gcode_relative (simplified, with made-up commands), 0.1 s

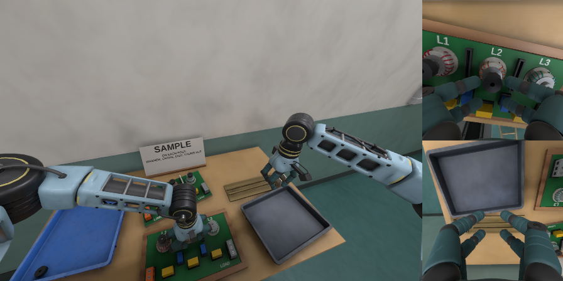R 415 -305 176, 0 0 -100, -10 100 0, 24, tips 19 -20 131, 19 20 131, -19 20 131, -19 -21 131. L 345 14 38, 0 0 -100, 29 -96 0, 31, tips 19 23 109, 19 -24 109, -19 -23 109, -19 23 109. Base. Camera 140 -18 589, 80 -15 -58, -19 -98 0

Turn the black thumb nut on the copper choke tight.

T2 G91 G1 X3.4 Y-2.7 Z0.8 A-0.1 B0.0 C12.8 S31.0
